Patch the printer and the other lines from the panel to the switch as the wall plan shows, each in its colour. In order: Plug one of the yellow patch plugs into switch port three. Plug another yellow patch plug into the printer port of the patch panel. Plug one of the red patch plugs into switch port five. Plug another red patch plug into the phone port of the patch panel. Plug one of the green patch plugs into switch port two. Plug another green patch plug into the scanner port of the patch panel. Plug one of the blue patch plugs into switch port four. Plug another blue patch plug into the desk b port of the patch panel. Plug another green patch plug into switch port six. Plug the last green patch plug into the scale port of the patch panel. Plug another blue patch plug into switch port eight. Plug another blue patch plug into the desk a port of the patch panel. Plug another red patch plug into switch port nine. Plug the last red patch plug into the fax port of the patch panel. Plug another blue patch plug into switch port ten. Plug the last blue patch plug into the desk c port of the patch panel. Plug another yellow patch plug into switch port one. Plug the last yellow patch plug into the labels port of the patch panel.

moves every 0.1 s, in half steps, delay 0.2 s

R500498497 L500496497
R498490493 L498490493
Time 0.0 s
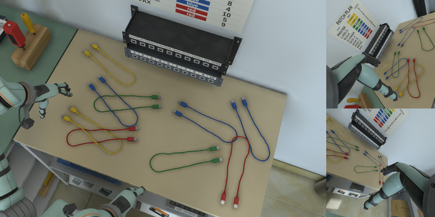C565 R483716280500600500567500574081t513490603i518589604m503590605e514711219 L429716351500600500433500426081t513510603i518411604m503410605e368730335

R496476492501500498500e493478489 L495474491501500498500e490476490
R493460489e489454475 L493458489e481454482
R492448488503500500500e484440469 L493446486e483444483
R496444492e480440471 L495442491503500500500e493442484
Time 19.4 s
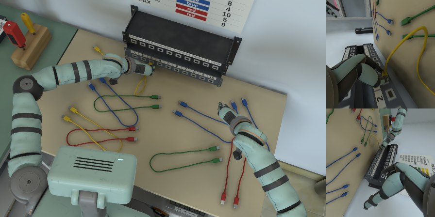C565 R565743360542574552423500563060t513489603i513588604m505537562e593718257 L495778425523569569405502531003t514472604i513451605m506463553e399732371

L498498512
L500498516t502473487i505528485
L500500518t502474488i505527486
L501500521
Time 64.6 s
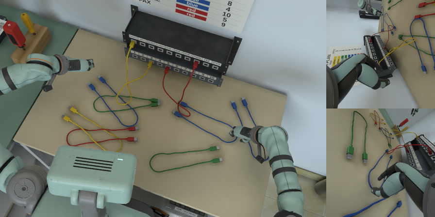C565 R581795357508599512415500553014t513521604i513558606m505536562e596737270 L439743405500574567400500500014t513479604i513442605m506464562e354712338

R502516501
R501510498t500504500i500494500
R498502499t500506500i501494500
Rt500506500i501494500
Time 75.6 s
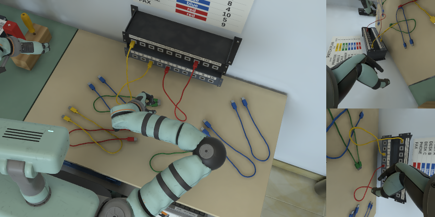C565 R499766374561579506490500600014t513521605i513558606m505536562e539712314 L399743420500574567400500500014t513479604i513442605m506464562e314712354

R493500502500506500500
R488506511501510498500
R487520538501514498500
R488536565502516501500
R490552578502516501500
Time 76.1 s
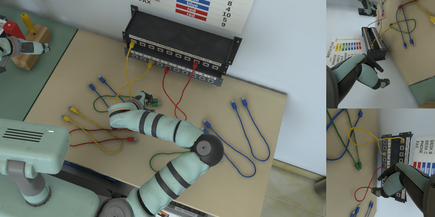C565 R498767375562579503494500600014t513521605i513558606m505536562e536711317 L399743420500574567400500500014t513479604i513442605m506464562e314712354

R492562579500514500500
R495572566500512500500
R498574550503510500500
R500560528504506501500
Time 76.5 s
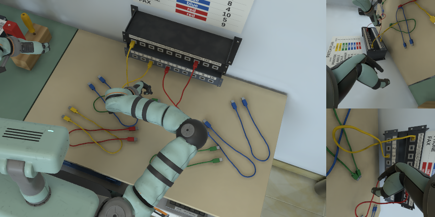C565 R496776390562579496506500600014t513521605i513558606m505536562e527719331 L399743421500574567400500500014t513479604i513442605m506464562e314712354

R501544511
R500522503503500500500
hold
hold
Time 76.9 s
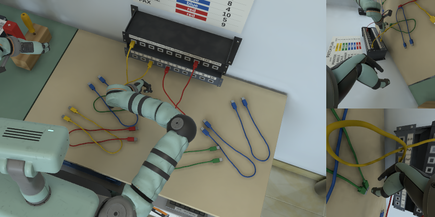C565 R495792400561579492513500599014t513521605i513558606m505536562e521729337 L399743421500574567400500500014t513479604i513442605m506464562e314712354

R497512497
R494526501
R494526501
R497520497
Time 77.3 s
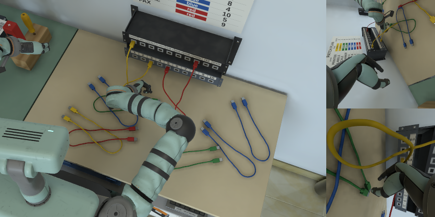C565 R495794400561579492513499599014t513521605i513558606m505536562e521731338 L399743420500574567400500500014t513479604i513442605m506464562e314712354

R500518497
R501514496
R501506496
R501500498
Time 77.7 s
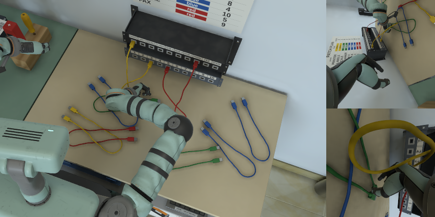C565 R494800400561579492513499599014t513521605i513558606m505536562e520734339 L399743421500574567400500500014t513479604i513442605m506464562e314712354

R501498498
hold
hold
R508498496500498500500
R517498496
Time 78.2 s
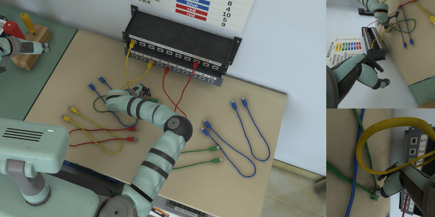C565 R494801400561579493513499599014t513521605i513558606m505536562e519735339 L399743421500574567400500500014t513479604i513442605m506464562e314712354

R521498494
R521498494t500503500i500496500
Rt500505500i500494500
Ri500494500
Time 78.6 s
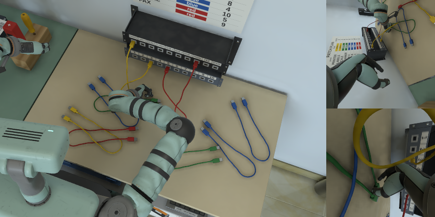C565 R497801400561579493512500599014t513521605i513558606m505536562e522735338 L399743421500574567400500500014t513479604i513442605m506464562e314712354

R501498498t500505500i500494500
Rt501505500i501494500
hold
Rt501503499i501495498
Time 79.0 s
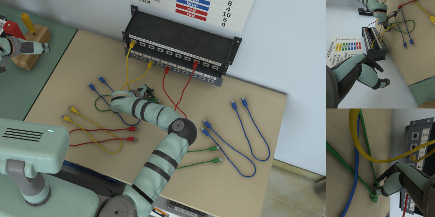C565 R498801400561579493512499599007t512525605i513552606m505536562e523735337 L399743421500574567400500500014t513479604i513442605m506464562e314712354

Rt501507498i502491497m500500498
Rt501512496i502487495m500500497
Rt501511496i502489496
R499494494t501512496i502488495m500500497
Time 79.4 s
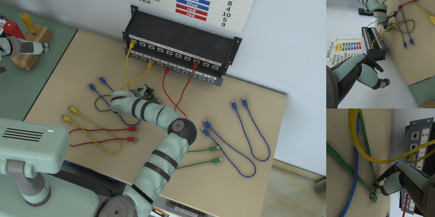C565 R498801400562579493512499599005t513526605i513550606m505537562e523735337 L399743421500574567400500500014t513479604i513442605m506464562e314712354

R494478485t501508498i501492497m500500497
R490456474500496500500t501505499i501495499
R479434462499486502500m500500497
R469420459499474502500t501507498i501493498
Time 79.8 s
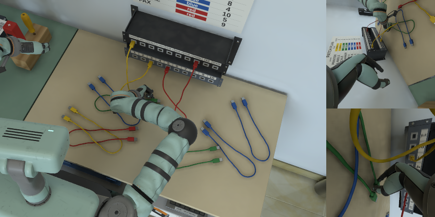C565 R497800398561579493512499599004t512527604i513549605m506537558e523734337 L399743421500574567400500500014t513479604i513442605m506464562e314712354

R466422466499460502500t501508498i501491497m500500498e528452466
R467432478499448502500t501510497i501490496m500500498
R469444490500446503500t501511497i502489496
R472452503500446503500t501512496i502489496m500501498
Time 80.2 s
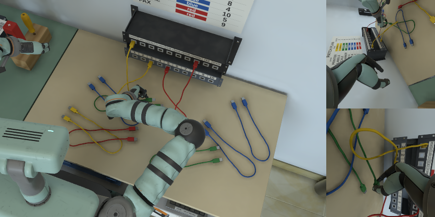C565 R491784391561579505492500600004t513527604i513550606m506537555e528724331 L399743420500574567400500500014t513479604i513442605m506464562e314712354

R474460515499444502500
R477468525499442502500
R482480537497444503500
R489488548497444503500
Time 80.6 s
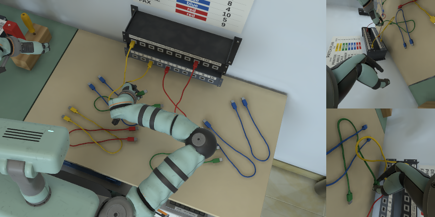C565 R484774393553580529452500588004t513527604i514549605m506538553e535722323 L399743421500574567400500500014t513479604i513442605m506464562e314712354

R496498559497442503500
R504506568500444503500
R513514578502454504500
R518520582503464503500i502487495
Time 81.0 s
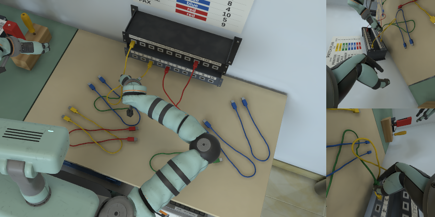C565 R481772404535582545420502559004t513527604i514549605m506538553e538725321 L399743420500574567400500500014t513479604i513442605m506464562e314712354

R518520567502478501500
R514516546502488501500
R508506522
R503498505
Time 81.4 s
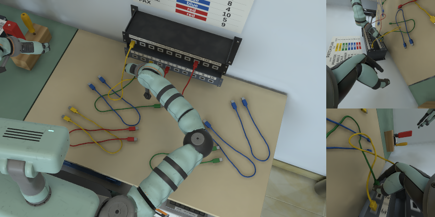C565 R483777421521582553406501535004t513527604i514549605m506538553e533732328 L399743421500574567400500500014t513479604i513442605m506464562e314712354

Rt501510497i501490496
Rt501507498i501493498
Rt501505499i501495499m500500501
R500498500506502502500
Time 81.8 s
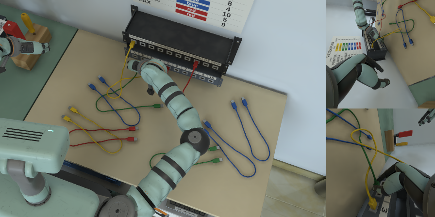C565 R484778424519582554406500533004t513527604i514549605m506538553e532735330 L399743420500574567400500500014t513479604i513442605m506464562e314712354

R502498501509502505500i501494498m500499502
R502498501506502505500t500506499
R503496503
R503496505
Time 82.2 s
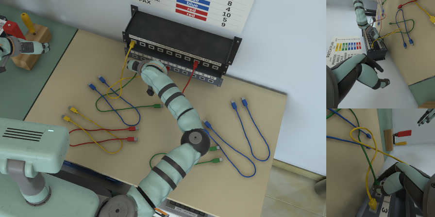C565 R484778425518581556406497534005t513526604i514550606m506538554e533736329 L399743421500574567400500500014t513479604i513442605m506464562e314712354

R503498505
R503498505
R503496505
hold
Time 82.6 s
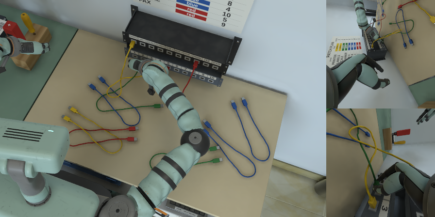C565 R485778426517580557406496535005t513526605i514550605m506537555e532737330 L399743420500574567400500500014t513479604i513442605m506464562e314712354

R502498501t500507498i500493498
Rt500508497i501492497
Rt500510497i501490497m500501499
R503498500500500500500t500511497i502489497
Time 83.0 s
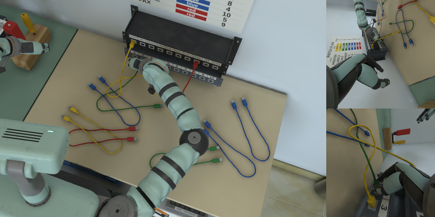C565 R485778427517580557406496534004t513526605i514550605m506537555e532737330 L399743420500574567400500500014t513479604i513442605m506464562e314712354

Rt500512496i502488496m500501498
Rt501518493i503482492m500500499
Rt502525489i504475487
R504496501t502526489i504475487
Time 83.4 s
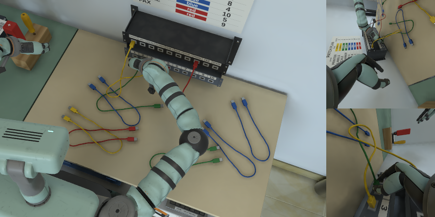C565 R485778427517580557406496534004t513527604i514549606m506538554e532737330 L399743420500574567400500500014t513479604i513442605m506464562e314712354

R504496501t502527488i504474486
R506498502
R507500504
R509498508t501525489i504475487
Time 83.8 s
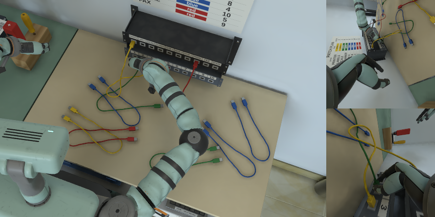C565 R485778427517580557406496534003t513527604i514548605m506538553e532737330 L399743420500574567400500500014t513479604i513442605m506464562e314712354

R509498508i504476488
R510498510t502524490i504477488
R511500515i504477489
R513500516t501523491
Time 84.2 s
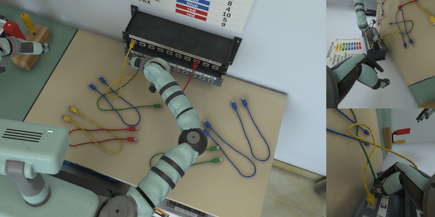C565 R486778428517580557406496534003t513528604i514549605m506538553e531738331 L399743420500574567400500500014t513479604i513442605m506464562e314712354

R514500517
R511500515
hold
R511500509t499522491i504478489
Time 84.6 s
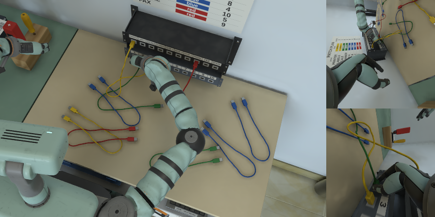C565 R486778430517581557406496534003t515528604i513549605m506538553e530739332 L398743420500574567400500500014t513479604i513442605m506464562e314712355

hold
hold
R506502505t499514495i502485494
R502502501t499502499i499497499
